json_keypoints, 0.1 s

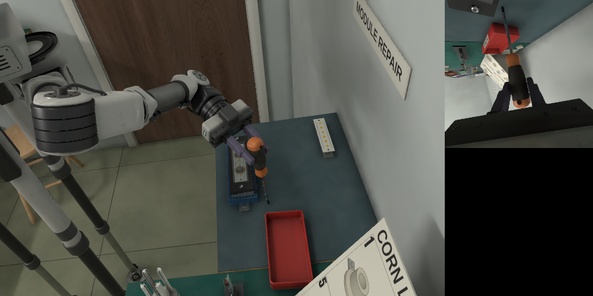R 586 -353 166, 22 -92 -33, 97 23 1, 34. Camera 358 -880 759, 20 69 -70, 89 -43 -16
{"arm": {"points": [559.5, -242.9, 205.9, 559.8, -359.2, 166.1, 612.0, -346.8, 166.5]}}

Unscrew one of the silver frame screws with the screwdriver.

{"arm": {"points": [561.1, -252.8, 221.9, 561.5, -359.7, 162.3, 608.8, -348.5, 162.3]}}
